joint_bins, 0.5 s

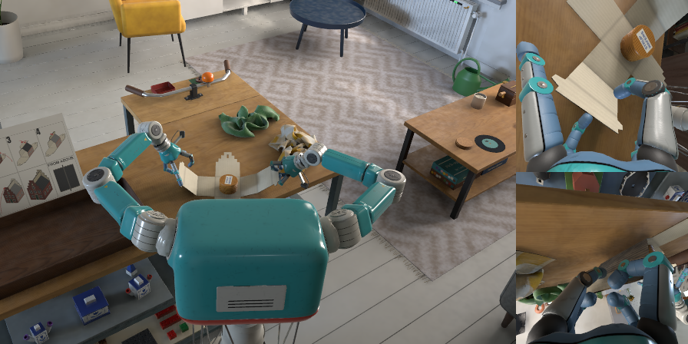R joints 67 62 -61 104 88 -46 -30, 542 -147 68, 34 59 -73, -1 78 63, 6, tips 0 0 123, 19 0 91, 0 19 91, -20 0 91. L joints 68 54 -49 78 -74 81 -57, 553 208 85, -2 -55 -84, -3 -84 55, 45, tips 0 29 111, 95 0 110, 0 -29 111, -95 0 110. Torso joints 340. Base. Camera -973 120 1348, 76 -10 -64, -8 -100 6

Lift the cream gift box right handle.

128 127 127 128 127 129 129 11 128 128 128 128 128 128 128 128 128 128 128 128 128 128 128 128 128 128 128 91 128 128 128 128 128 128 128 128 128 128 128 128 128 128 128 128
